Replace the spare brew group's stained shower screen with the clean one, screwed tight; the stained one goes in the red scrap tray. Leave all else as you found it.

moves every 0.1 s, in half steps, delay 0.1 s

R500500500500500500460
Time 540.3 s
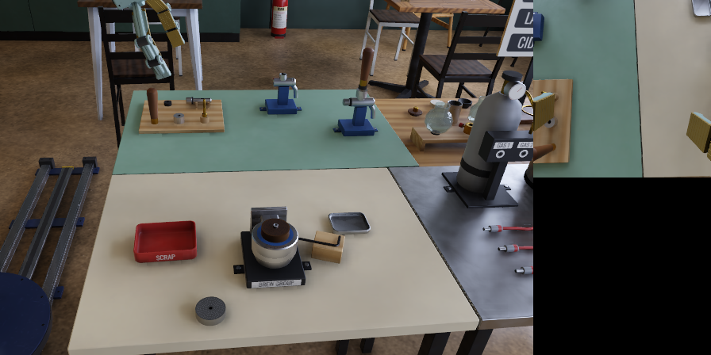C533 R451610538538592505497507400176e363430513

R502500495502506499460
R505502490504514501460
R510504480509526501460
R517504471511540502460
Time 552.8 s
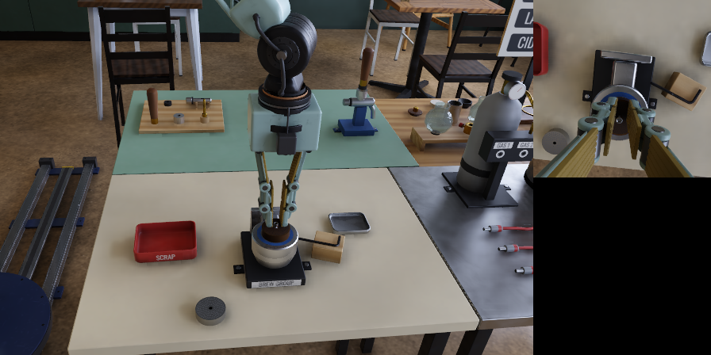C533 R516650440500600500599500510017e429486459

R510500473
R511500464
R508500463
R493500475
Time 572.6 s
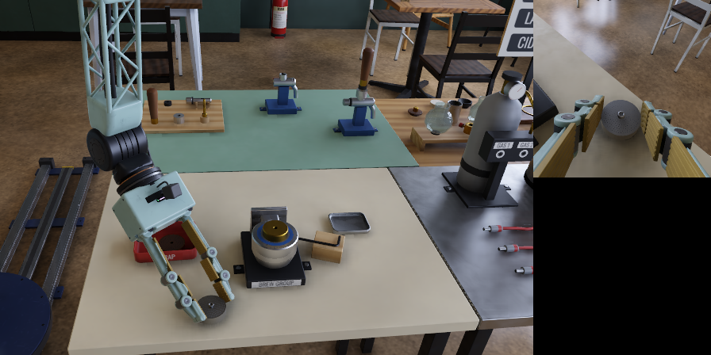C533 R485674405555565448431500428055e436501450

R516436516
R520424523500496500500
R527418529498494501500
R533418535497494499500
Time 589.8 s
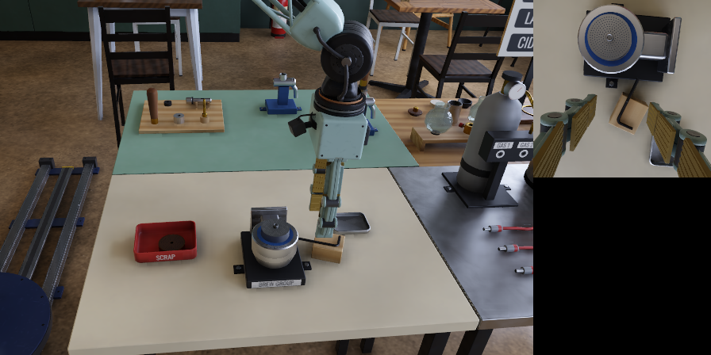C533 R540655446498600500499500600076e442506463

R537538515501536496500
R524526509499522496500
R510512505499510496500
R503502501501502496500
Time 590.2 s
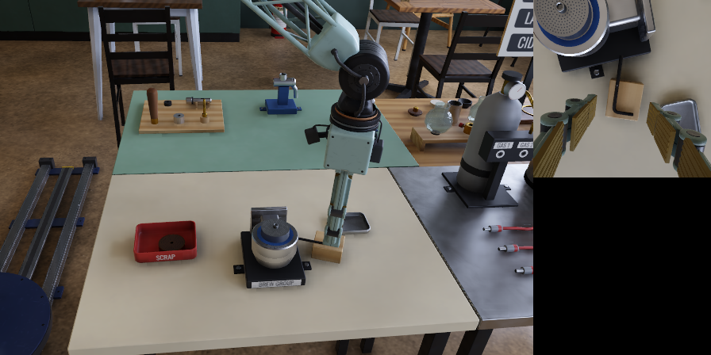C533 R547662449498600500524501597076e448519465

hold
R502500499
R501504502
R500518500
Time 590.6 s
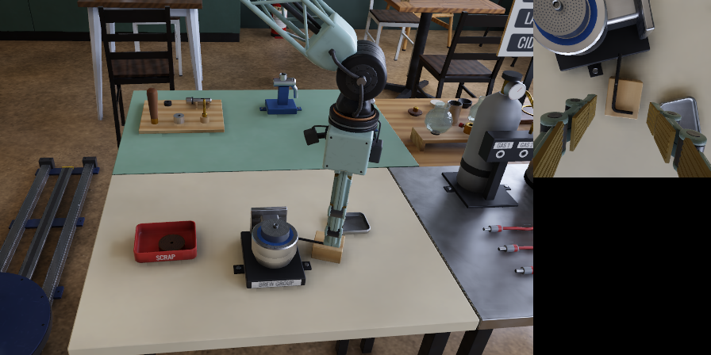C533 R548662449499600500524500597076e447518465

R500534500499500498497
R501540502
R501538502
R500532500
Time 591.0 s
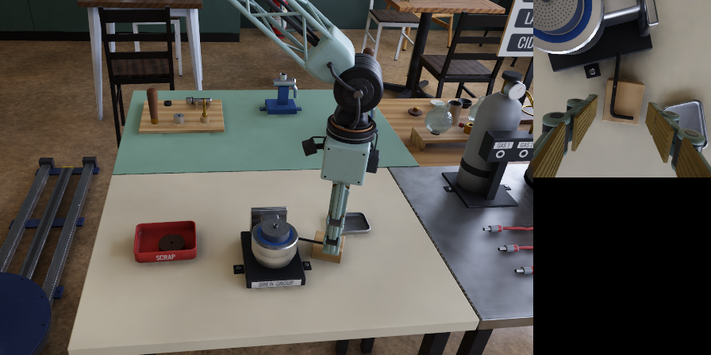C533 R548669449500600500524500597073e449521465

R500528500
R500516500
R500512500
hold
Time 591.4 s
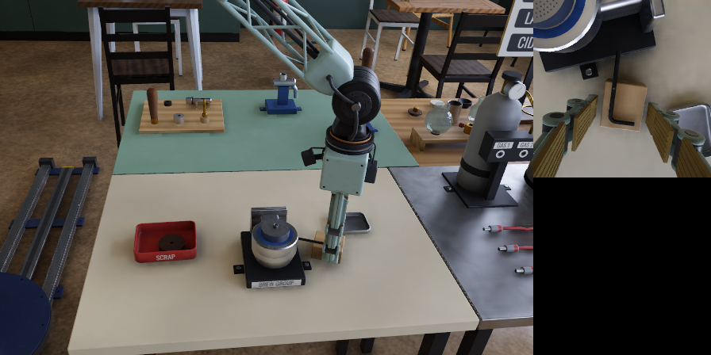C533 R548674449500600500524500597073e450525465

hold
hold
R500500500500500500479
hold
hold
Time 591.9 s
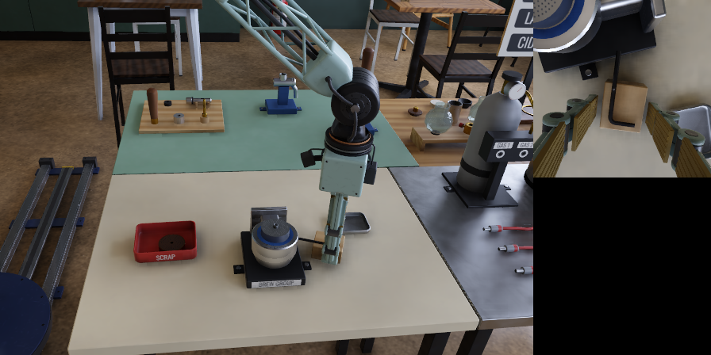C533 R548675449500600500524500597073e450525465

hold
hold
hold
R504500499500496500495
R508500499500490500500
